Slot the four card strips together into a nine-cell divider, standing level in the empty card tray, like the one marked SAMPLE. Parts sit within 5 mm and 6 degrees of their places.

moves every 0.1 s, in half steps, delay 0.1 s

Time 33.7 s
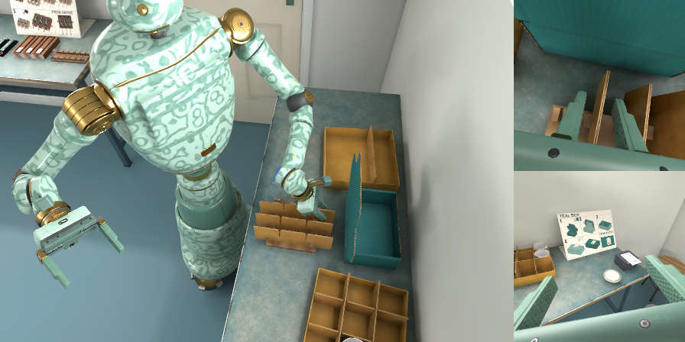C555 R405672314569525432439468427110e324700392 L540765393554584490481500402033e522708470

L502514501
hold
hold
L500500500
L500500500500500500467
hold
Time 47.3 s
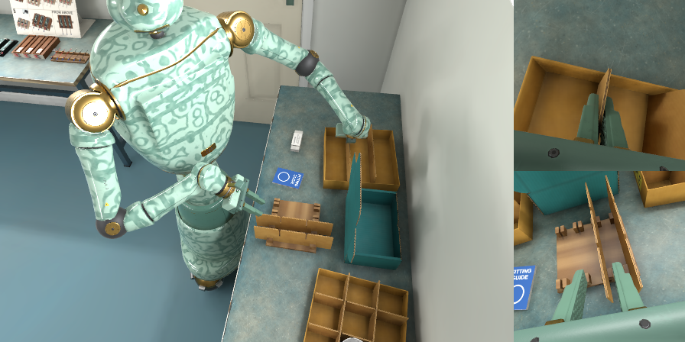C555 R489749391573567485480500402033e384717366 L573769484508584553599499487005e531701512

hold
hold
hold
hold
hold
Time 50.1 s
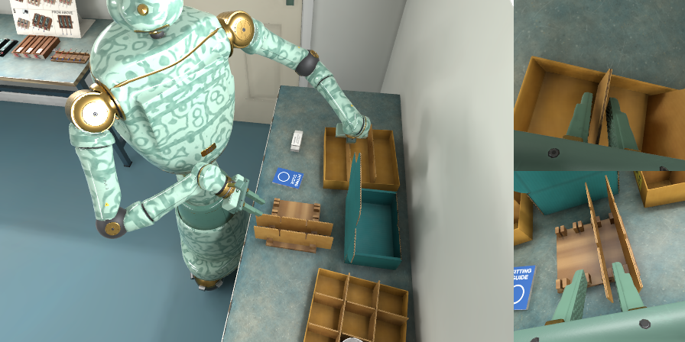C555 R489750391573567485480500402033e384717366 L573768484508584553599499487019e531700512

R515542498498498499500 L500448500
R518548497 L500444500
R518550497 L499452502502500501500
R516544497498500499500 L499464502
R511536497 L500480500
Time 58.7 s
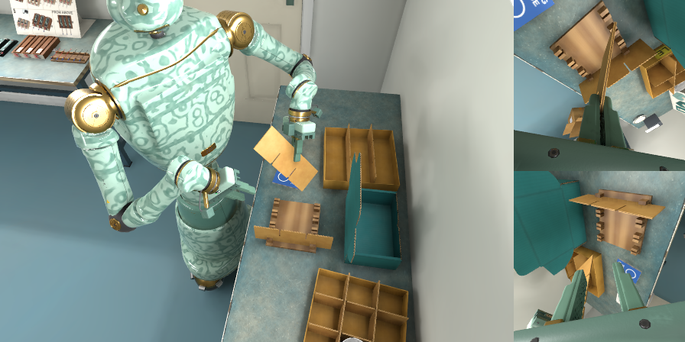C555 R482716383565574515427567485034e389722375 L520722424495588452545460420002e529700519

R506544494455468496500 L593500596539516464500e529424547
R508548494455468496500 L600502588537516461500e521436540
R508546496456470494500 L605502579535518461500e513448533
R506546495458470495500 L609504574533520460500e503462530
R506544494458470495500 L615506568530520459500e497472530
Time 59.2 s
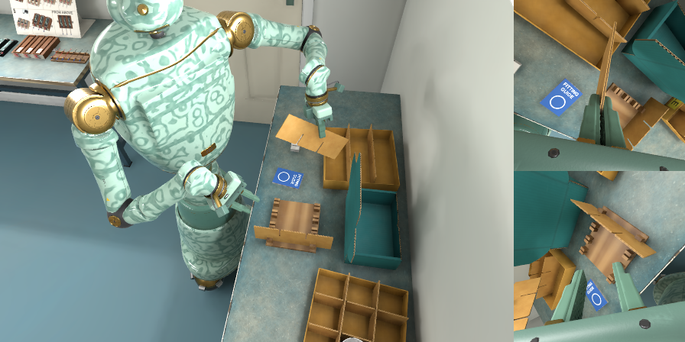C555 R484728381565576503440554441034e384724378 L545723447521596481521477405002e534684529

R508546494456470494500 L619510563526520458500e491480529
R508546494456470494500 L621512557524522457500
R510544495458468495500 L623512555520522456500
R508542496459470496500 L612518550515520459500
R508536496463474497500 L596524543509518463500
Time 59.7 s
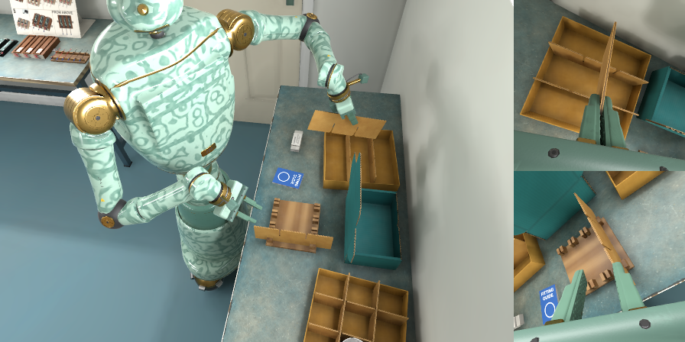C555 R486741379569572492463526411034e379722375 L575726463553585494497495400002e531678537

R505532497468478496500 L571536533505514472500
R505526497474482496500 L541548521502508482500
R503520497480486498500 L516550509
R503514497485490500500 L503540503501502496500
R502510501490492499500 L500528500
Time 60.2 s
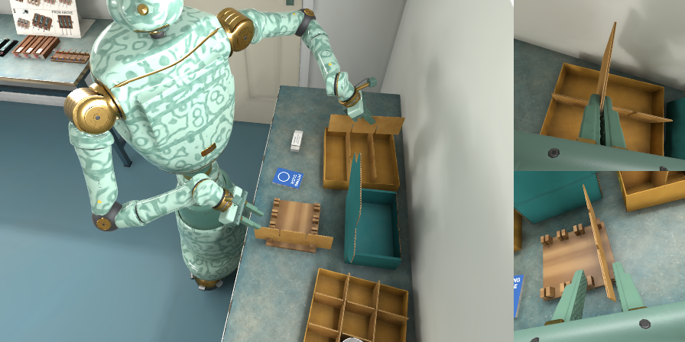C555 R488748378572568486479502402034e377721373 L588737468566575492488499401002e529681540

L499512502500500500500
hold
R498498499
hold
L499502497
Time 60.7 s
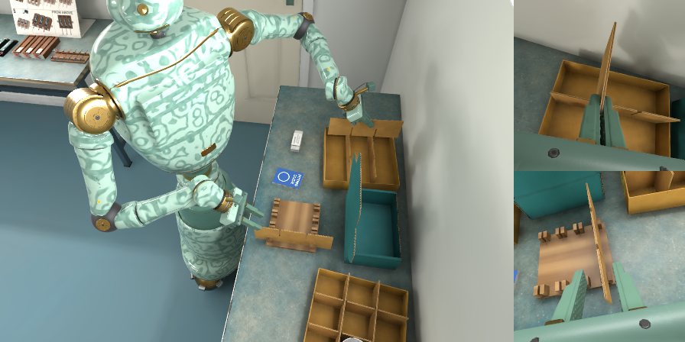C555 R488749378573567486482500402034e376721373 L588739469566575492488500401002e528682539

L499506497499502497500
L499510497
L498512499
L498510499
L500510500
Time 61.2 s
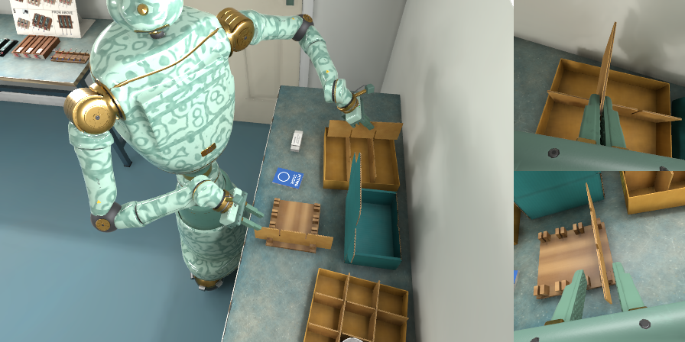C555 R488749378573567486482500402034e376721373 L588741468567574491487499401002e527684539

L499512502
L499510502
L498510499
L498510499
L500510500
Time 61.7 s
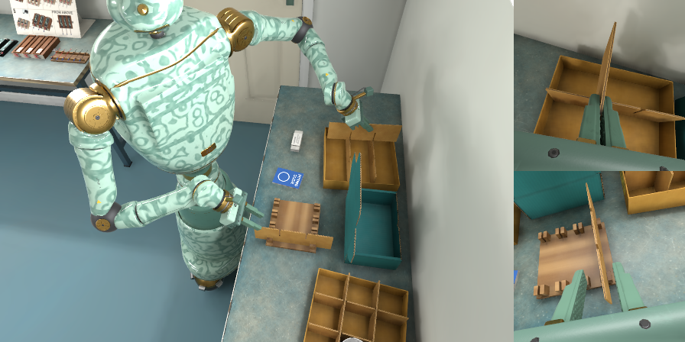C555 R488749378573567486482500402034e376721373 L588744468567574491487499401002e527686539

L500512500
L500512500e492514498
L500510500
L499510502
L499510502
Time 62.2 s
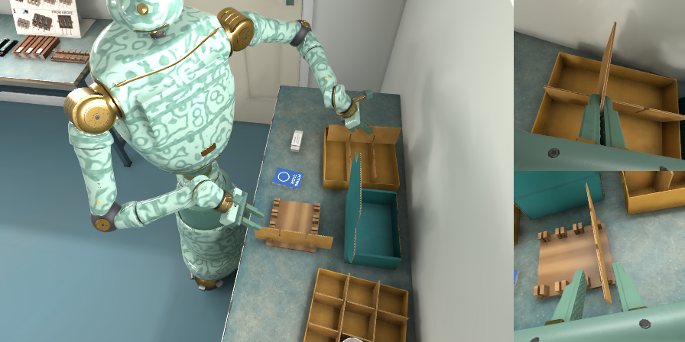C555 R488749378573567486482500402034e376721373 L588748468567574491487499401002e525688538

L498512499
L498512499
L500510500
L500510500
L500510500
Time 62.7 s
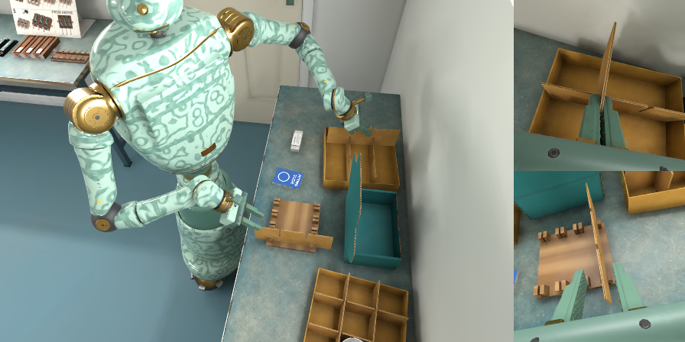C555 R488749378573567486482500402034e376721373 L588751468567574491487499401002e525690537

L497512501
L497512501
L500512500
L500510500
L500510500
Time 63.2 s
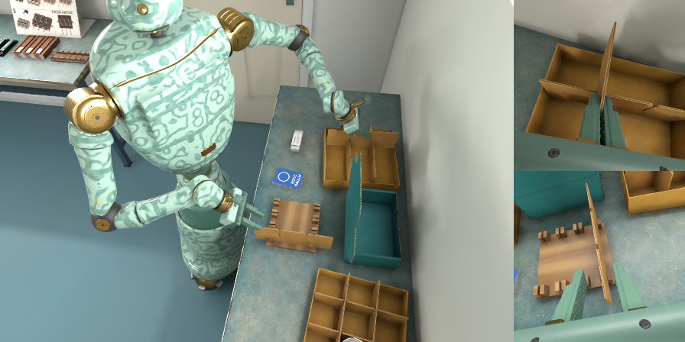C555 R488749378573567486482500402034e376721373 L588754468567574491487499401002e524692537

L499510502
L500510500
L498510499
L498510499
L500512500
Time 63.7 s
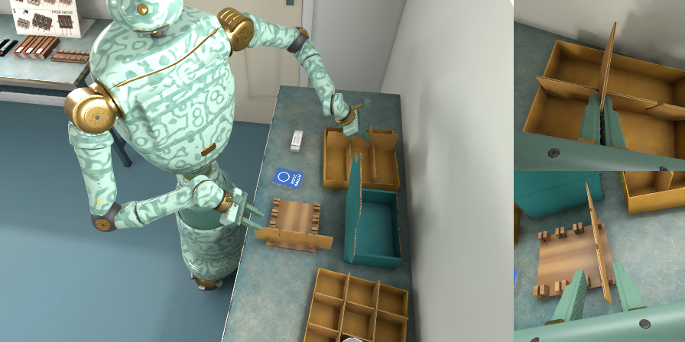C555 R488749378573567486482500402034e376721373 L588757468567574491487499401002e523694536

L500512500
L500510500
L499510502
L499510502
L498512499
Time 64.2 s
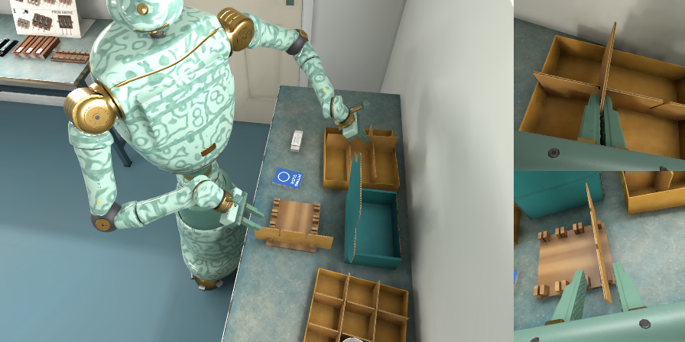C555 R488749378573567486482500402034e376721373 L588760468567574491487499401002e523695535

L498510499
L500510500
L500510500
L500512500
L499512502
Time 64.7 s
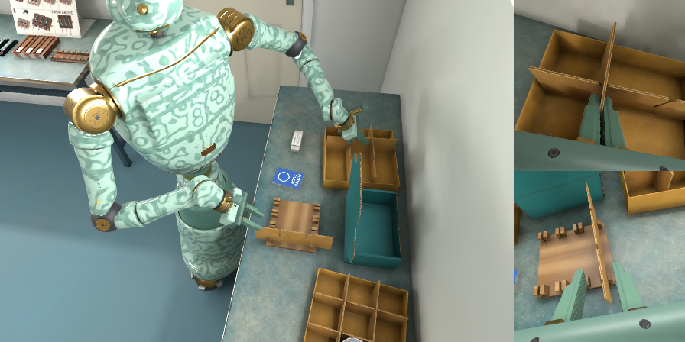C555 R488749378573567486482500402034e376721373 L588763468567574491487499401002e522697534

L498510499
L498510499
L500510500
L499512502
L500500500
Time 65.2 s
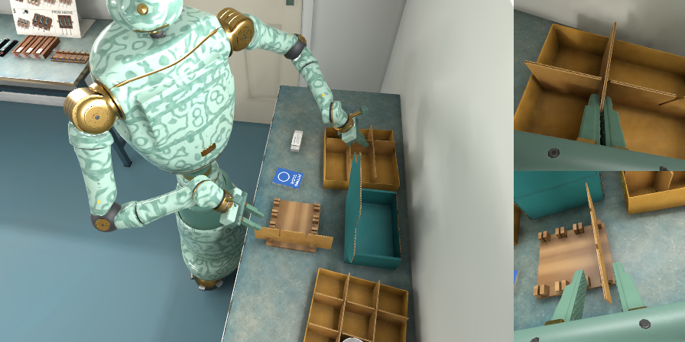C555 R488749378573567486482500402034e376721373 L588765468567574491487499401002e521698533

hold
hold
L499500502
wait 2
R504514499 L499500502500500500516
R509528499
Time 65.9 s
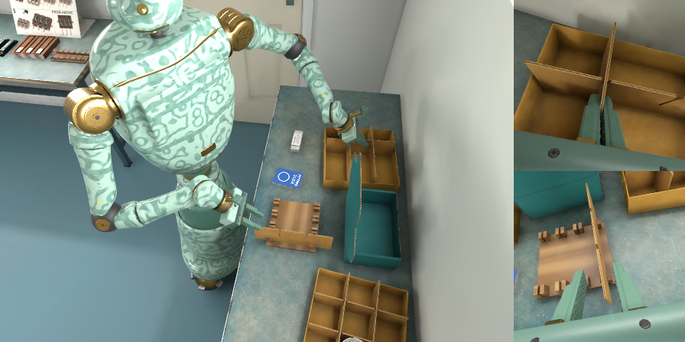C555 R488749378573567486482500402034e377721373 L588765468567574491487499401007e521698534

R515542498498500499500 L500498500
R517550499 L500494500
R517550499498502499500 L500480500
R513546498 L500464500
R511536499498500499500 L500450500
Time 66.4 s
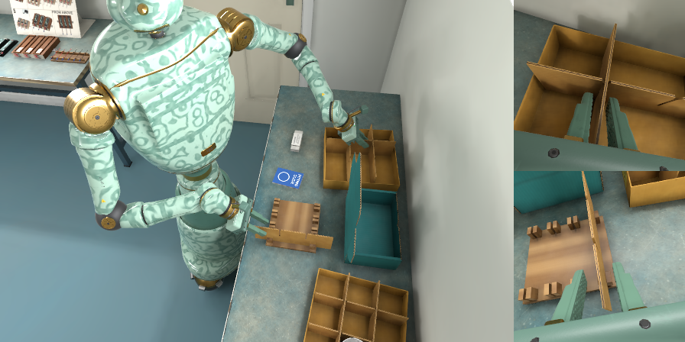C555 R492761378573567485481498402034e380723376 L588763468567574491487499401018e522696535

R507528498 L500444500
R504514499 L501450498
R502504501 L500462500
L500480500
hold
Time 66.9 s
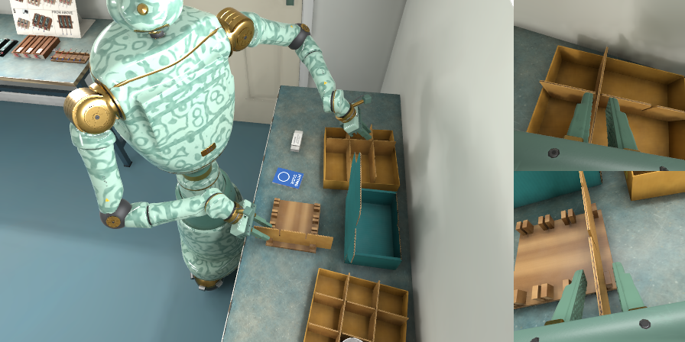C555 R494766378573566485481498402034e381723376 L588751468567574491487499401018e525690537

hold
R500500500500500500467
hold
R500498500
hold
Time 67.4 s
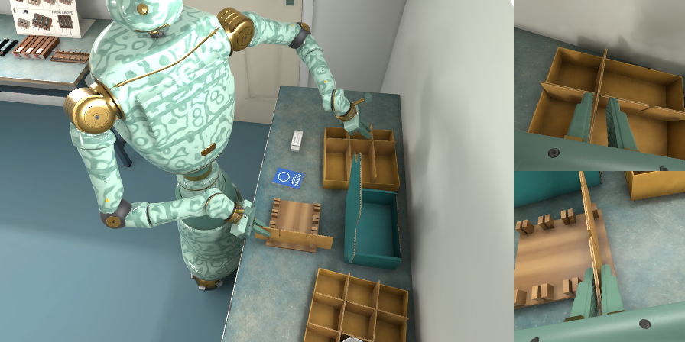C555 R494766378573567485481498402003e381723376 L588751468567574491487499401018e525690537

hold
hold
R496482501 L482498492496500505528
R493460502e492498500 L460496481492498512500
R484438503e485496495 L438494470485496520500
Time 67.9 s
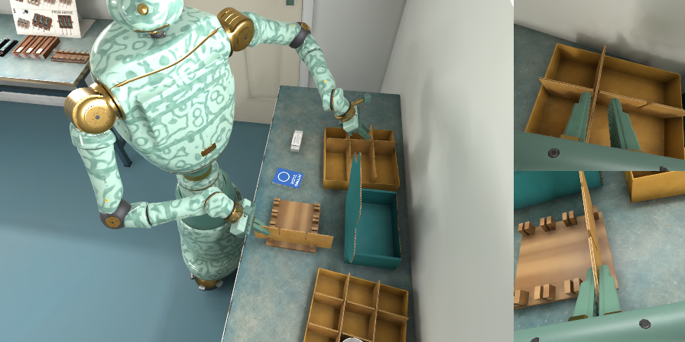C555 R493762378573566485481498402003e381723376 L584751466564576489488496401046e525689538

R476422503e481494488 L420494460481494528500
R463406503502502501500e476490482 L404490447477492533500
R456394501506504500500e475486480 L389488432473490538500
R456402486521512498500e476484478 L385488420472492542500
R463420472534520498500 L387488412470492543500
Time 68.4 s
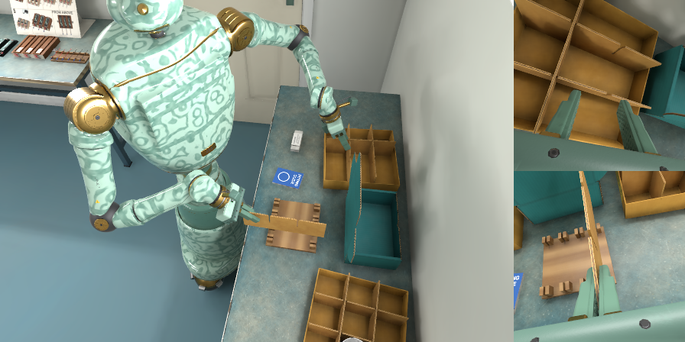C555 R484738377573567486477505403003e374720372 L559748451540588475500473404046e523694536

R473442464542526499500 L393486408470492543500
R482456465547528498500 L399484401470492543500e486554452
R484462470549530499500 L403484396470494543500e483560440
R487462475546530500500 L406486391470494543500e481558435
R490464480546530502500 L411486388470494543500e476556430
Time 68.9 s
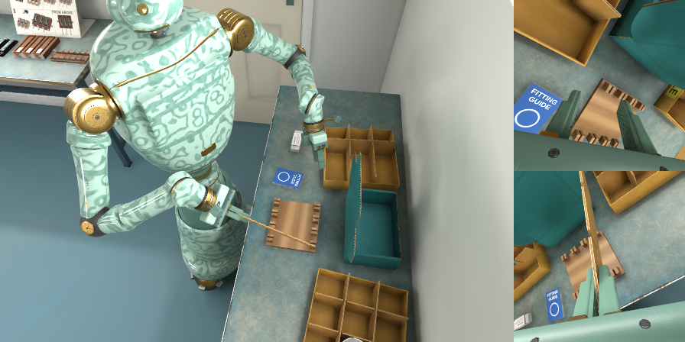C555 R478726369572570496455542421003e372716367 L533745426509588453521452415046e520708523

R490464484546530502500 L415486385470494543500e472554424
R491468489546530502500 L421486385470494541500e466550422
R494470492546532502500 L426486382470494541500e460546420
R497472495545532504500 L434488389473494540500e459538424
R499474497545532504500 L442492398475496538500e459532430
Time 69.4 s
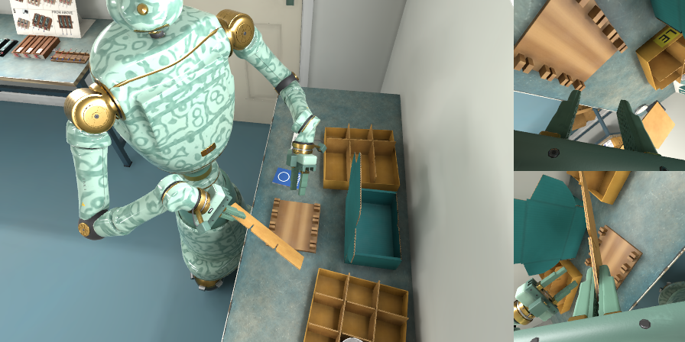C555 R477717366571570506437567461003e374714363 L513742396482572433544445429046e511720502

R500476500546532502500 L454494414478496531500
R501480503544532501500 L463496432482496524500
R503482505543532503500 L473494447486498519500
R505484506543532503500 L480496462489498513500
R506488506543532503500e510508507 L491498481
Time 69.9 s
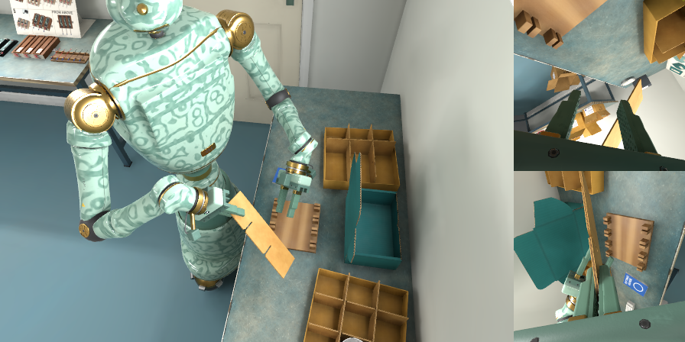C555 R477712367572568513431571510003e376713362 L504740379469556423558446438046e504724491

R508490509541534502500 L497500495
R508494509539532504500
R508496507535528503500
R506498506529524501500
R506498506523520501500
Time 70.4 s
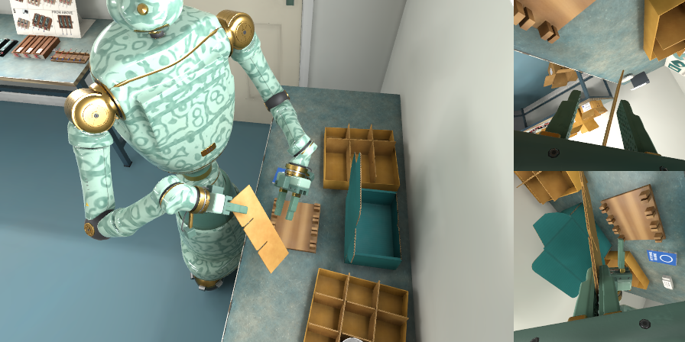C555 R479711369574565516437559550003e378716365 L504740378470555422558446439046e504724490

R505498506516514501500
R503498503512510502500
hold
hold
hold
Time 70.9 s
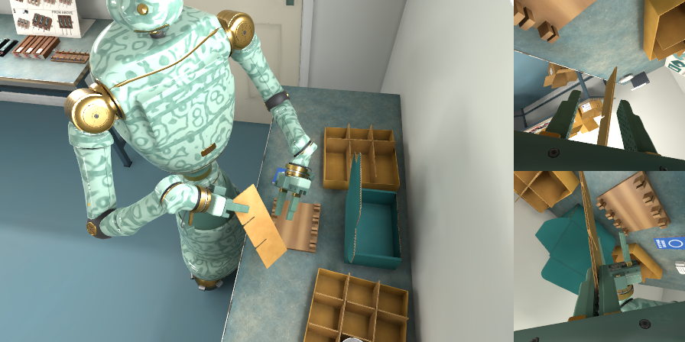C555 R480711369575564516441554561003e378716365 L504740378470555422558446439046e504724490

L493486502
L485470502
L477452501e500500494
L470438501e502498488
L464426501499500502500e507496483
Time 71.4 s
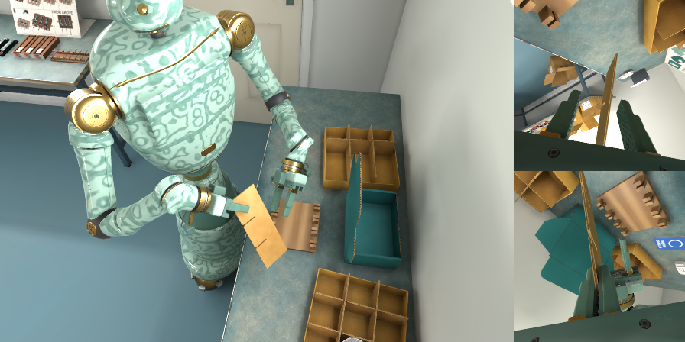C555 R480711369575564516441554560003e378716365 L500731379470555422558446439046e504724489

L460420500499500502493e511492478
L459426496e510492469
L457438489e505494464
L459460479e494498458
L458478472
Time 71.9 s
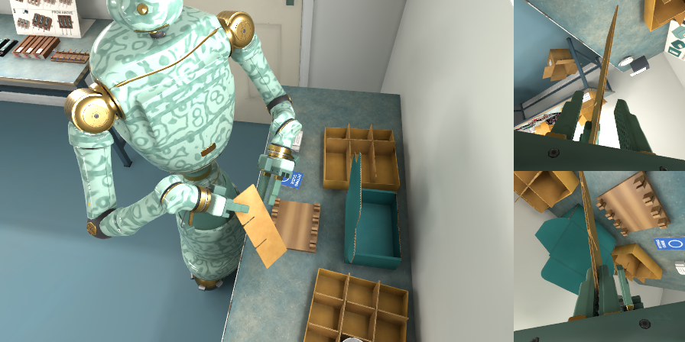C555 R480711369575564516441554560003e378716365 L489715376470555422559446439039e505723481

L469492473
L477496480
hold
L496500499
hold
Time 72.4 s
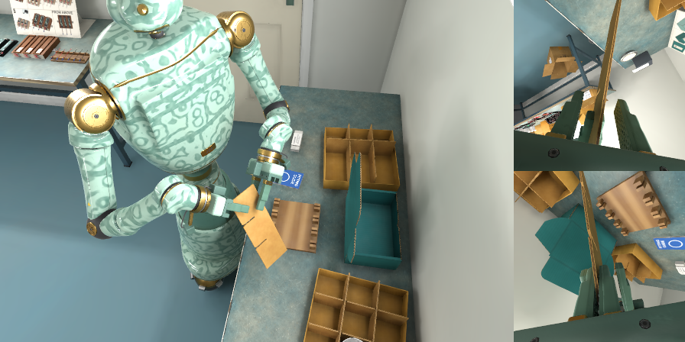C555 R480711369575564516441554560003e378716365 L484714372469555422559446439039e503723476

L500500500500500500461
hold
hold
hold
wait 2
R500500500501502498531
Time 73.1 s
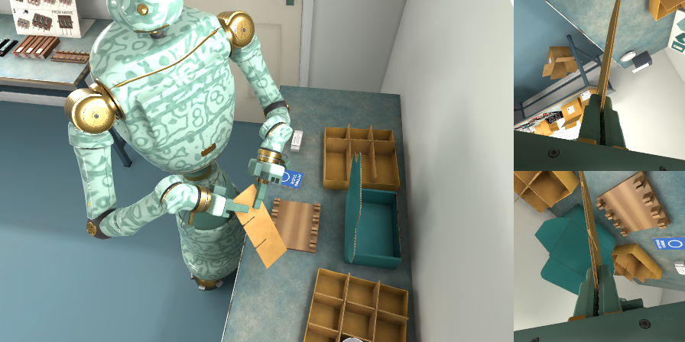C555 R480711369575564516441554560003e378716365 L484714372469555422559446439002e503723476

hold
hold
hold
R492496498
R478490489e483492495
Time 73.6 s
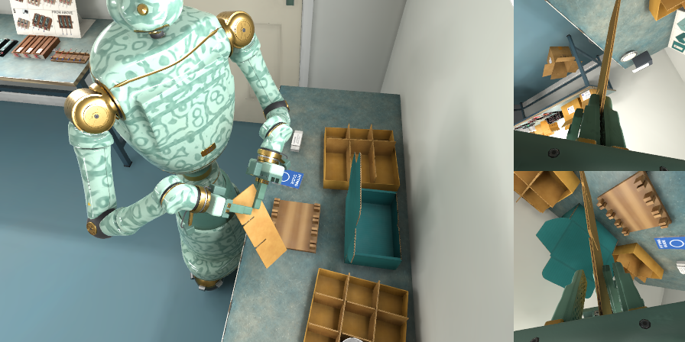C555 R479711369575564516442554561034e377716366 L484714372469555422559447439002e503723476

R461482477497498501500e467484485
R443478467495496503500e451472476
R436482457484490505500e443464469 L503496509503500499500
R437490447470484509500e447460469 L511492526507500498500
R444498445461478511500 L519486548514500494500
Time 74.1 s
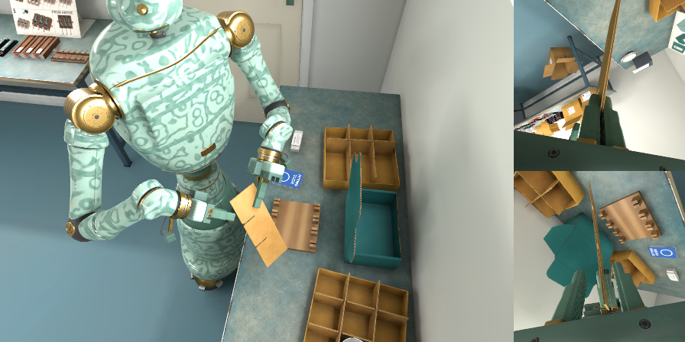C555 R466707359572568513436558550034e365709360 L485713374470557423558447438002e504722477

R452504447456476513500 L529482568521500492500
R455506448454476513500 L538478585526502489500e576460526
R456506446452476512500 L545472602531504487500e594442534
R456506446454476513500 L552470615535506482500e608420544
R457504449454476513500 L559474619538506480500e607402554
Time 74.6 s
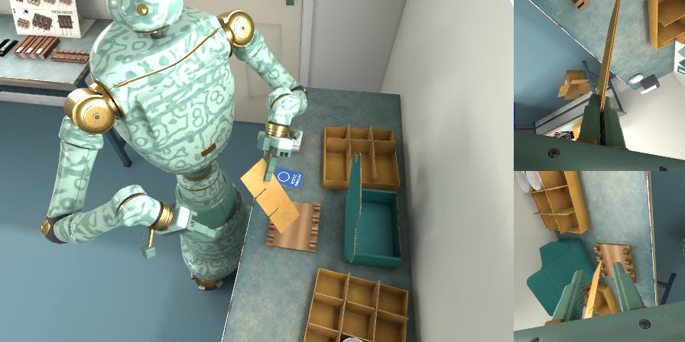C555 R453708345563578497423563509034e356701356 L495707398477576439552457426002e525710486

R459504451457478511500 L566478617538508480500e593396563
R462502454461480511500 L572482617538510478500e576396572
R468502461465482510500 L579488615537514476500e558400577
R474502469472486508500 L586492613536516473500e538410579
R481502475479490506500 L594502609535518469500e521422580
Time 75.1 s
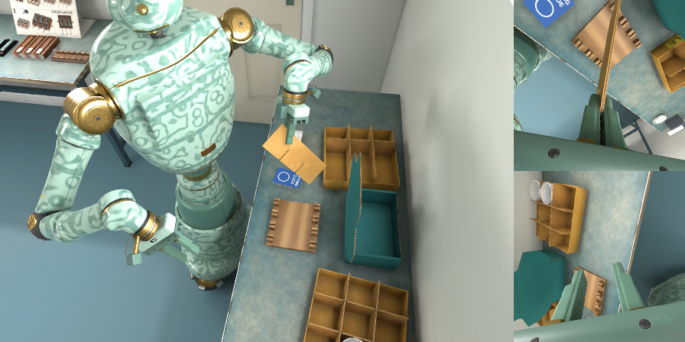C555 R444709334558579481419553475034e349699358 L514703427490594468537473411002e542685505

R485498481484492505500 L598510600534520465500e507438571
R489500488489496503500 L602520589532522460500e497460562
L604530577528524457500e488482551
L602540562525524455500
L597548545521524452500
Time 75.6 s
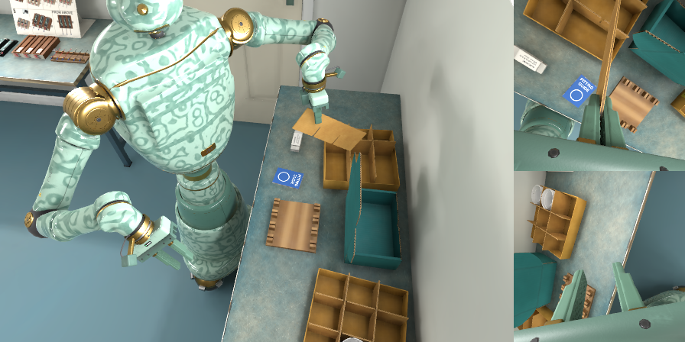C555 R442709331557579477419549468034e348699359 L540709448521598492511489401002e541677521

L590556526516522448500
L582562511512522447500
L571568499507520450500
L559570493504516455500
L541570490503514465500
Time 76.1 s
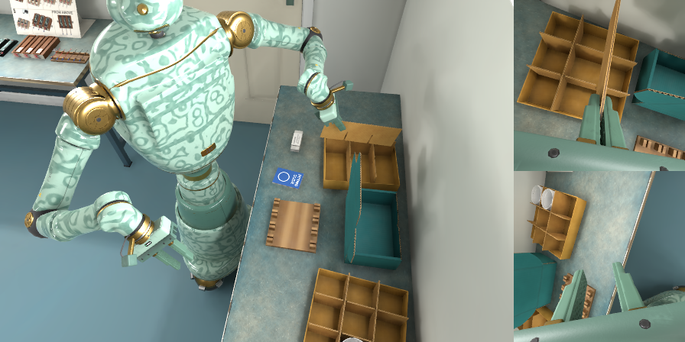C555 R442709331557579477419549468034e348699359 L560726451558581494492499400002e532690526

L523568493501510477500
L509558497500504487500
L503544499
L500530500
L499514502500502500500
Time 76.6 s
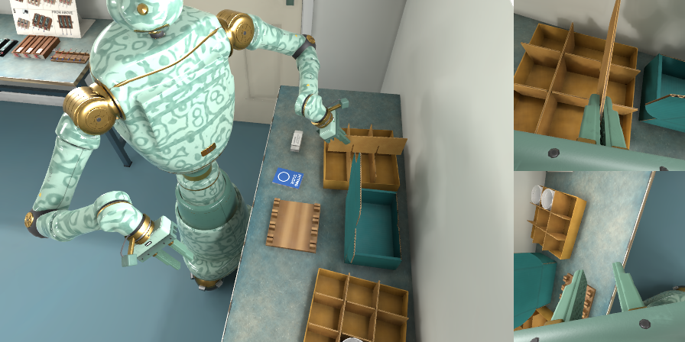C555 R442709331557579477419549468034e348699359 L564739450566575492488500401002e528695526

hold
hold
hold
L500502500
L501506498497500501500
L501510498
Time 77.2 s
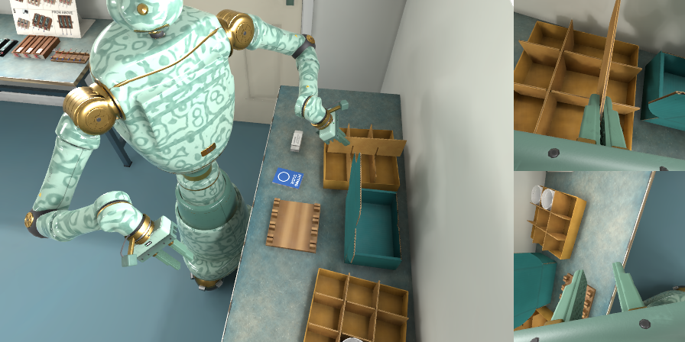C555 R442709331557579477419549468034e348699359 L564741450566575491487500401002e528695527

L500510500
L498510499
L498510499
L500512500
L500512500
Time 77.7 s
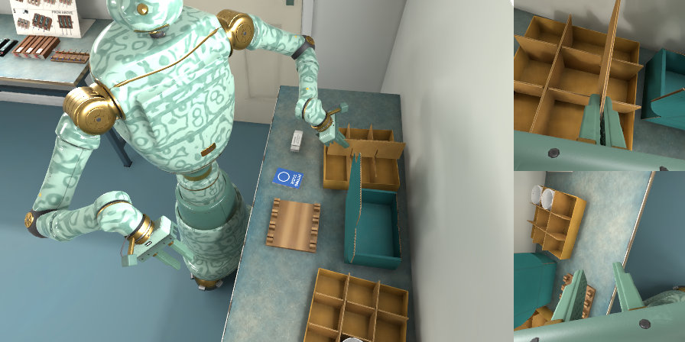C555 R442709331557579477419549468034e348699359 L564744449566575491487499401002e528696527

L500510500
L498510499
L499512502
L499512502
L499510502
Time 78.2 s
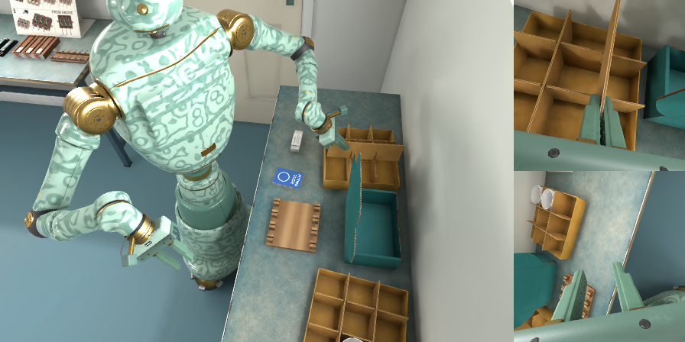C555 R442709331557579477419549468034e348699359 L564747450566575491487499401002e527697527

L498510499
L500512500
L500512500
L499510502
L499510502
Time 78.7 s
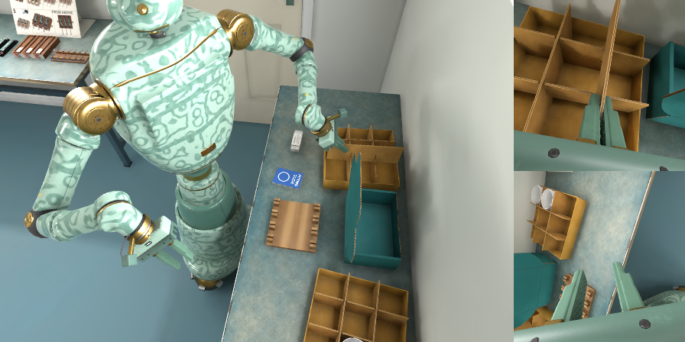C555 R442709331557579477419549468034e348699359 L564750449566575491487499401002e527698526

L500512500
L500512500
L500510500
L500510500
L498510499
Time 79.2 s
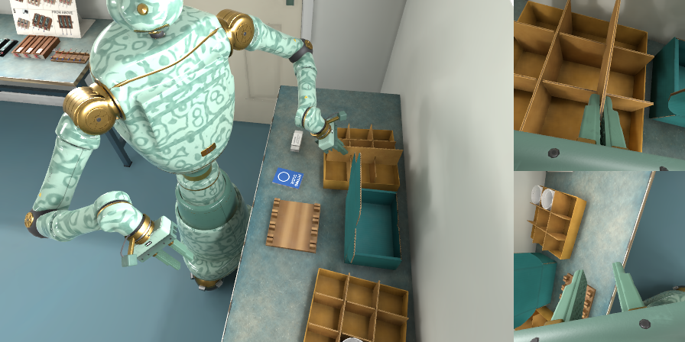C555 R442709331557579477419549468034e348699359 L564753449566575491487499401002e526699526

L498512499
L500512500
L499510502
L499510502
L500510500
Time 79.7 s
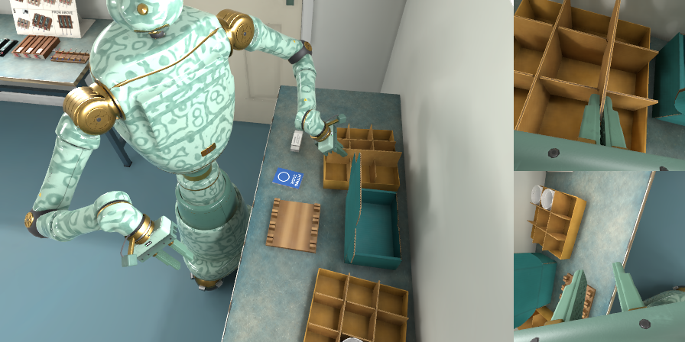C555 R442709331557579477419549468034e348699359 L564756450566575491487499401002e525700526

L500510500
L500510500
L500512500
L500512500
L500510500
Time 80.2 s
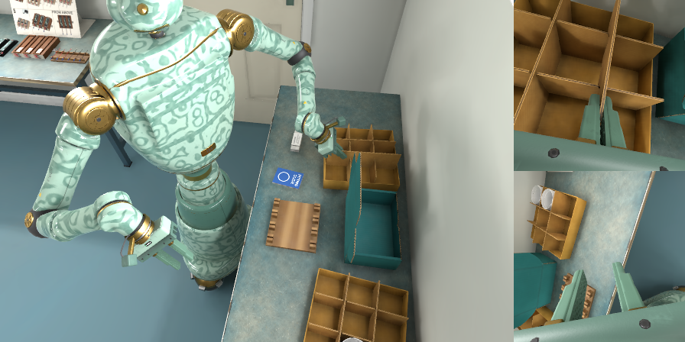C555 R442709331557579477419549468034e348699359 L564759449566575491487499401002e525701525

L497510501
L497512501
L500512500
L500510500
L500510500
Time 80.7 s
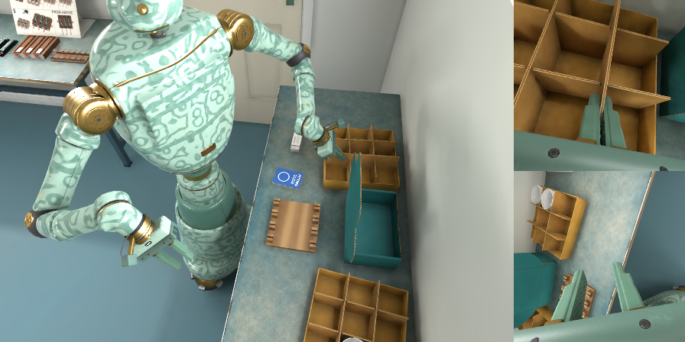C555 R442709331557579477419549468034e348699359 L564762449566575491487499401002e524702524

L499510502
L500510500
L500512500
L500512500
L500512500
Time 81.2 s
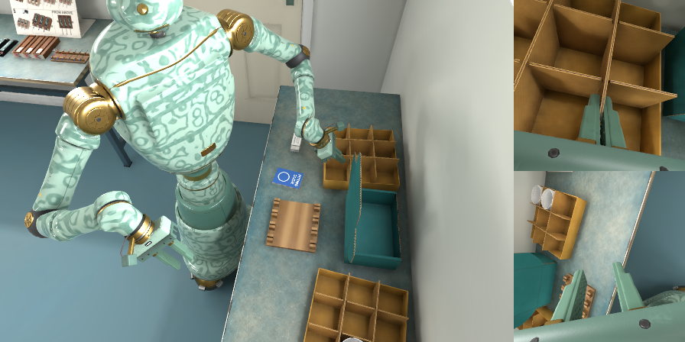C555 R442709331557579477419549468034e348699359 L564765449566575491487499401002e523703524

L498510499
L497512501
L497512501
L499500502499500502500
hold
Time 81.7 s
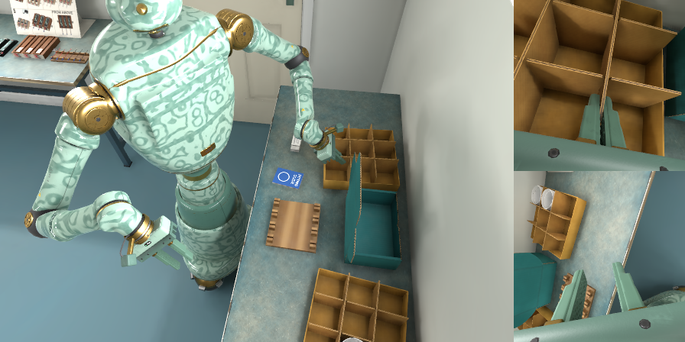C555 R442709331557579477419549468034e348699359 L564766449566574491487499401002e523704523

hold
L500500500
hold
hold
L499500502499500502516
hold
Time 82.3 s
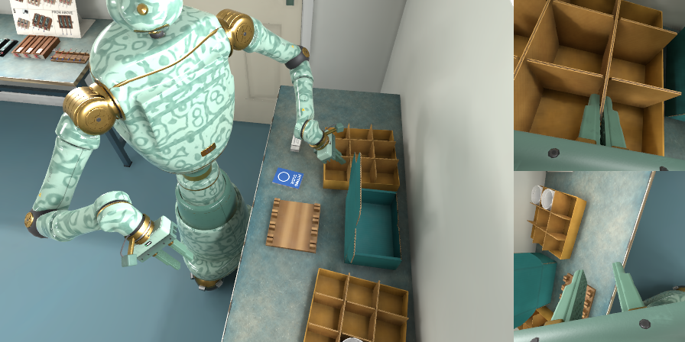C555 R442709331557579477419549468034e348699359 L564766449566574491487499401002e523704524

hold
hold
L500492500
L500476500
L500458500
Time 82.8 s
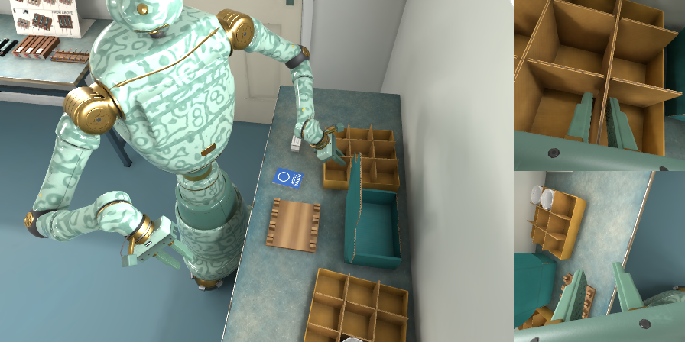C555 R442709331557579477419549468034e348699359 L564765449566575490487499401018e524703524

L500440500
L501426504500500500540
L503420511499500502540
L504414520497500501540
L500406525495500503500
